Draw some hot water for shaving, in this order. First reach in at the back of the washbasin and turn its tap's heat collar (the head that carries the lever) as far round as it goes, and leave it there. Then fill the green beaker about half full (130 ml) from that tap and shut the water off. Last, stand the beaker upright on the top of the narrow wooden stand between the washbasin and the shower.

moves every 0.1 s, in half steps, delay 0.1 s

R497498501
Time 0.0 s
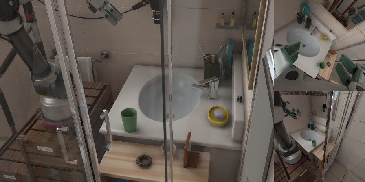C533 R469612561567573485504476403112

R511508501
R530522500498496504500
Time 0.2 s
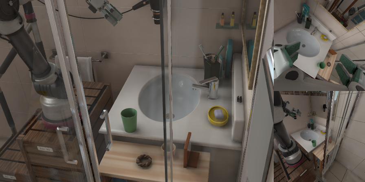C533 R470613561567573485504476403112

R552540501499494506500
R568554500499492506500
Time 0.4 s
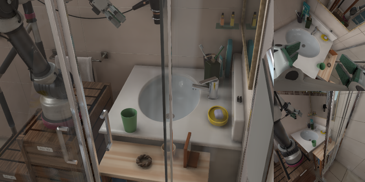C533 R475617561565575486507475403112

R580562500498492508500
R581564501498492508500
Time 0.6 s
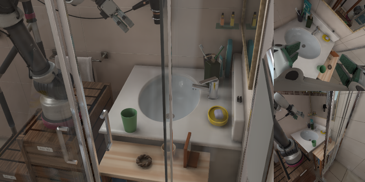C533 R484624561563577487511475404112

R581564501498492508500
R582564499499490506460
